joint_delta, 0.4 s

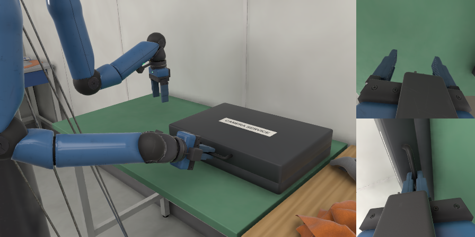R joints -11 -18 99 54 -28 28, 469 -55 64, 74 53 -41, -33 -25 -91, 10. L joints 34 -1 114 0 -114 -13, 360 404 107, -1 0 -100, 36 -93 0, 78. Torso joints 736. Base. Camera 315 -881 498, 8 93 -36, 99 -11 -6

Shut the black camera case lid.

R497504484509507489491 L499502497500500500500
